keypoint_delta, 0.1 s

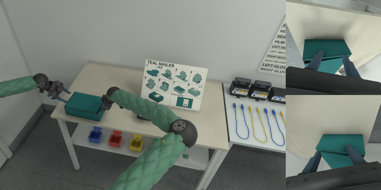R -199 999 953, -37 83 41, -23 35 -91, 72. L -455 1001 1011, 52 83 22, 19 -36 91, 56. Base. Camera 1891, 3 69 72, 100 -5 0

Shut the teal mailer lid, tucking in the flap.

R504495501501501500500501500 L495497503499500498500499498 B500500500
